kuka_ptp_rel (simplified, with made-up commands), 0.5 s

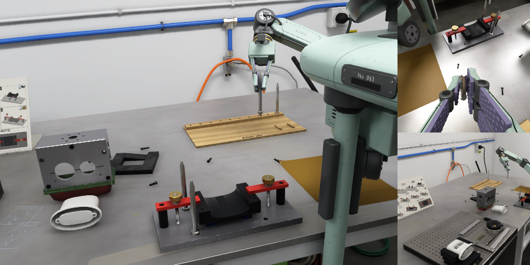R joints 43 110 -66 86 -21 114 -80, 569 108 252, -62 33 -71, 47 88 1, 11. Torso joints 615. Base. Camera -461 563 516, 91 -22 -35, -25 -97 -6

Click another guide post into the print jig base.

PTP_REL {A1 -9.46, A2 1.71, A3 4.05, A4 14.74, A5 6.85, A6 -4.82, A7 0.69}
GRIP(0.0)
